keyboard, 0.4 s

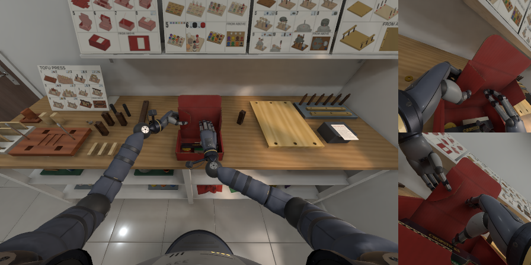R 17 537 483, -11 54 83, -8 -84 53, 96, tips 14 -9 124, 21 106 124, 4 107 125, -12 107 122, -28 105 102. L -73 484 527, 92 38 13, 12 5 -99, 15, tips 14 -29 124, 22 -59 126, 4 -58 126, -13 -59 121, -27 -62 109. Base. Head 0 48. Camera 1473, 0 74 67, 100 0 0

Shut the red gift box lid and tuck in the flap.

L> z20 thumb 0 12 0 index 0 -14 0 middle 0 -13 0 ring 0 -13 1 little 0 -11 0
